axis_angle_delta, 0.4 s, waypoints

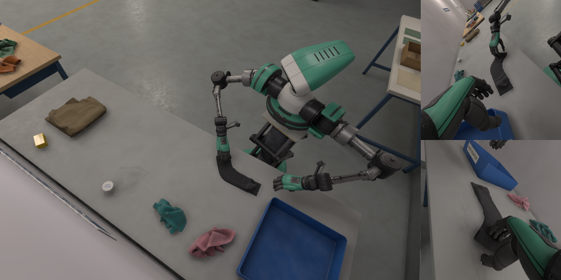R 436 -103 21, 6 9 -99, 51 85 11, 46, tips 15 16 124, 21 77 125, 4 77 125, -13 78 122, -27 79 109. L 408 273 173, 1 0 -100, -39 92 0, 52, tips 15 -13 124, 21 -81 125, 4 -81 125, -13 -81 121, -27 -83 109. Base. Camera 991 308 1161, -41 -40 -82, -75 66 5

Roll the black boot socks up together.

right position: 0.1 0.1 -0.3; rotation: -0.86 0.50 0.04 0.3; gripper: 4.2; thumb: 0.0 0.4 0.0; index: 0.0 -0.2 0.0; middle: 0.0 -0.2 -0.1; ring: 0.0 -0.5 0.0; little: 0.0 -0.5 0.0
left position: 0.0 0.0 0.0; gripper: 5.2; thumb: 0.0 0.0 0.0; index: 0.0 0.0 0.0; middle: 0.0 -0.1 0.0; ring: 0.0 0.1 0.0; little: 0.0 0.0 0.0
